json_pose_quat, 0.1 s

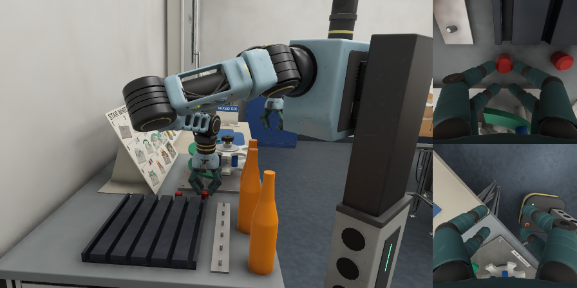R 463 -307 122, -2 -3 -100, -99 -14 2, 45, tips 19 -31 131, 19 31 131, -19 31 131, -19 -31 131. L 333 199 8, 6 -7 -100, 71 70 0, 21, tips 19 18 131, 19 -19 131, -19 -14 130, -19 13 130. Base. Camera -345 778 426, 71 -65 -29, -67 -75 4
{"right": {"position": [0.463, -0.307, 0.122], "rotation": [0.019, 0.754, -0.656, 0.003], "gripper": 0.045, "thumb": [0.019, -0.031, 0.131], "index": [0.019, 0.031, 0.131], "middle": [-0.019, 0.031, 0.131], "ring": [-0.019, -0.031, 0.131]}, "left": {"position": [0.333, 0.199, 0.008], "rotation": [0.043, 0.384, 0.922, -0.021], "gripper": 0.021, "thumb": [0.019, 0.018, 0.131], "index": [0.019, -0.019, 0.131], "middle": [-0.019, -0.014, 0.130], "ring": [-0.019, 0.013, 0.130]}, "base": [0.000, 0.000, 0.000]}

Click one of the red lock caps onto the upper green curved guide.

{"right": {"position": [0.462, -0.307, 0.122], "gripper": 0.046, "ring": [-0.019, -0.032, 0.131]}, "left": {"position": [0.348, 0.204, 0.050], "rotation": [0.042, 0.419, 0.907, -0.022], "gripper": 0.006, "thumb": [0.019, 0.016, 0.131], "index": [0.019, -0.017, 0.130], "middle": [-0.019, -0.016, 0.130], "ring": [-0.019, 0.016, 0.130]}}
